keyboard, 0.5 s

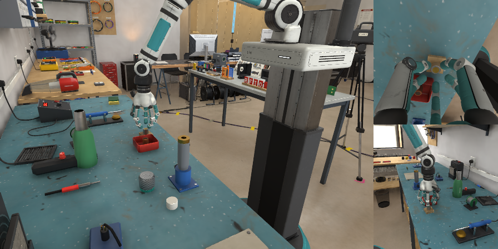R -180 403 1000, 0 100 0, 98 0 -22, 42, tips 0 -29 147, 28 -9 147, 17 23 147, -17 24 147, -28 -9 147. Camera 468, 1 37 93, 100 -2 0

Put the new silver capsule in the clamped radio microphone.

> f21 w2 x12 thumb 0 6 0 index -5 2 0 middle -4 -5 0 ring 5 -6 0 little 5 2 0
